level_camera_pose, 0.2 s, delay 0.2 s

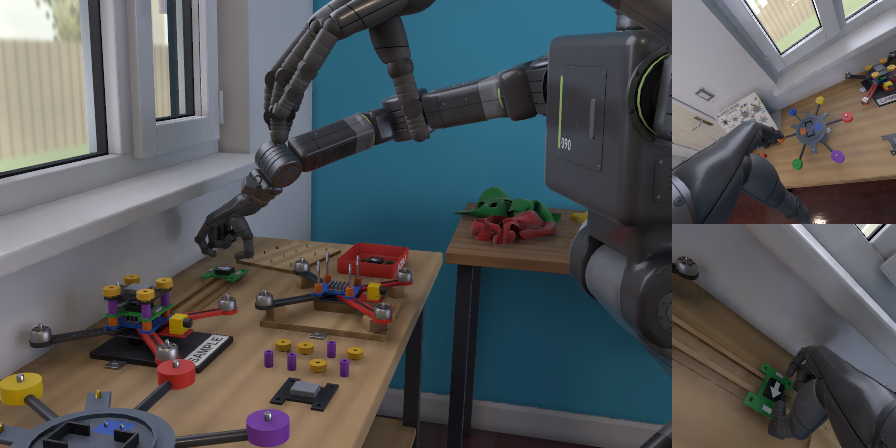R -209 393 1326, 0 100 0, -96 0 27, 23, tips 17 20 107, 17 74 107, 6 43 74, -10 40 66, -21 39 60. L 13 58 595, 0 100 0, 100 0 8, 96, tips 15 12 123, 21 -106 124, 4 -106 125, -13 -107 122, -28 -104 102. Camera 1194, 0 23 97, 100 -2 0
R448598582500600500404500527023t500500500i500500500m500500500r500500500l500500500 L503514399500600500600500508096t500500500i500500500m500500500r500500500l500500500

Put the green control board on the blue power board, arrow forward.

R447604582500600500404500526024t500500499r500500501l500500501
